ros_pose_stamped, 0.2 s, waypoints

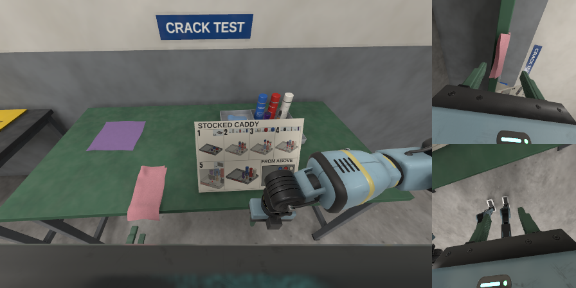R 276 -148 103, 1 1 -100, 1 -100 -1, 59. L 267 276 6, 100 3 -1, 1 -1 100, 74. Base. Head 0 46. Camera 94 0 642, 70 0 -72, 0 -100 0
right_pose: {position: {x: 0.2756, y: -0.1484, z: 0.1032}, orientation: {x: -1.000, y: -0.004, z: -0.006, w: 0.003}}
right_gripper: {position: 0.0588}
left_pose: {position: {x: 0.2670, y: 0.2765, z: 0.0057}, orientation: {x: 0.498, y: 0.509, z: 0.506, w: 0.487}}
left_gripper: {position: 0.0735}
base: {forward: 0.0000, left: 0.0000, turn_left: 0.000}
head: {pan: 0.002, tilt: 0.799}

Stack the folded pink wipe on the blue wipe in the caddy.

right_pose: {position: {x: 0.2749, y: -0.1479, z: 0.1039}, orientation: {x: -1.000, y: -0.004, z: -0.006, w: 0.003}}
left_pose: {position: {x: 0.2768, y: 0.2770, z: 0.0055}, orientation: {x: 0.500, y: 0.511, z: 0.504, w: 0.485}}
head: {pan: 0.000, tilt: 0.799}
